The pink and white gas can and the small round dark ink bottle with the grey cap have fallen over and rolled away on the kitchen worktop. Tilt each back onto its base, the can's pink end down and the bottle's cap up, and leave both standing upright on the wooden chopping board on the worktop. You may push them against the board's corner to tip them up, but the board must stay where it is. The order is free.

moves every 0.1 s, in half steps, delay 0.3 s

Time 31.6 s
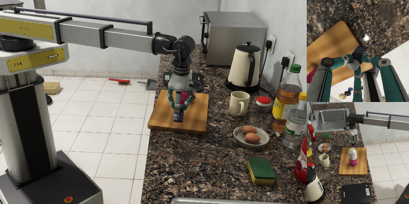C528 R528640497499600502404499471026t500477646i516509645m481510647e505579504

R508478543529500494500
R504486524516500497500t499508497i499498499m510490494
R501494506t499507497m508492495
Rm509492495
R500500498i499499500
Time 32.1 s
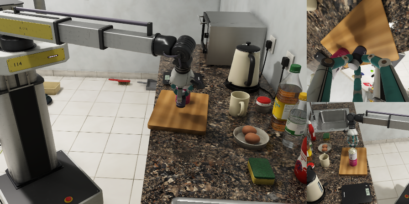C528 R531635516505591541405517474026t500477646i516510646m481510646e505579501

Rt499508497
R500510500e500510500
R500526500e500526500
R500544500e500540502
R500552500e500546504
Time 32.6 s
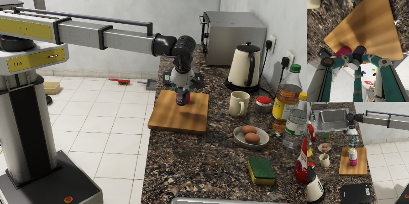C528 R532634517505590543405518474027t500477646i517510646m482510646e505579500

R500552500e500546504
R500546500e500546500
R500532500e500534498
Re498516498
R498502498t500506498i493496496m509495496
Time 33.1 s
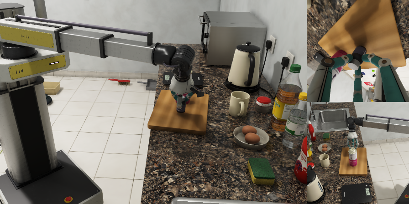C528 R532644517505590542405517474027t500477646i517510646m482510646e505589501

Rt500508498i492496496m511495496
R500502500t500509497i491495495m512494494
Rm513493494
Rt500506498i494497498m508495497
Rt500501500i499499500m502499500
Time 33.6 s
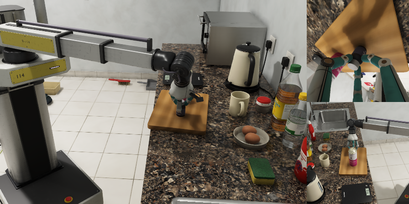C528 R532648517505590543405518474026t500477646i516509645m481510646e505593500

Rt500499500i501500500m499500500
Rt500499500i501500500
Rt500499500i501501500m499501500
Rt500498500i501501500m499501500
Rt500495500i504502500m496502500
Rt500490501i509505501m491505500
Rt500485501i512507501m487508500
Rt500483501i512508501
Rt500491500m494504500
Rt500499500
Rt500505500i502501500
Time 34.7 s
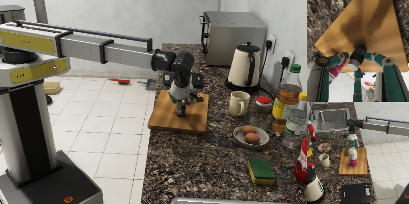C528 R532648517505590543405518474050t500464647i526515646m471516647e505593500

hold
hold
hold
hold
R500496500
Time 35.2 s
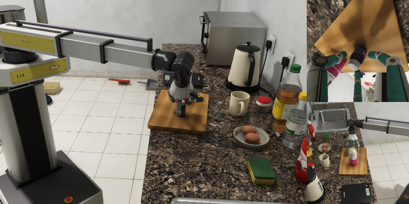C528 R532648517505590543405518474060t500462647i532519647m467518647e505593501

R500484500e500484500
R500468500e500468500
R500454500e500458498
R500444500e499454494
R500442500e499454492
R500444500e498454496
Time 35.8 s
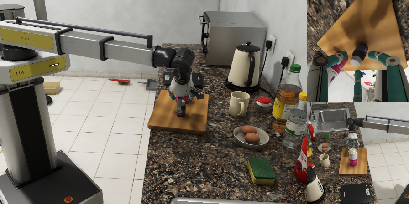C528 R532644517505590543405518474059t500462647i532519647m467519647e505590501

R500444500e500454498
R500446500e500454498
R500446500e498454498
R500446500e498454498
R500446500e500454500
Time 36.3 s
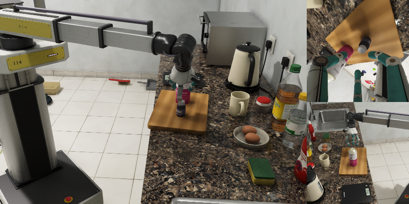C528 R532631517505589545405518474059t500462647i532519647m467518647e505577500

R500454500e500454504
R500470500e499466506
hold
R500500500
hold
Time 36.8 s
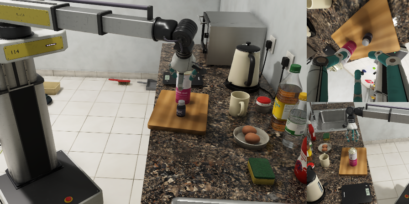C528 R532620517505590544405518474059t500462647i532519647m467519647e505565500

hold
hold
hold
hold
hold
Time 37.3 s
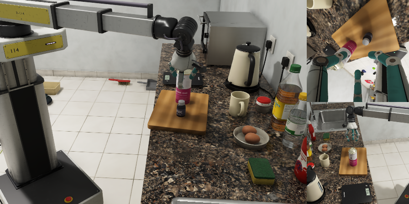C528 R532618517505590543405518474059t500462647i532519647m467519647e505563500

hold
hold
hold
hold
hold
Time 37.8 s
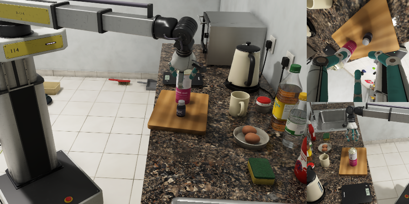C528 R532618517505590543405518474059t500462647i532519647m467519647e505563500

done
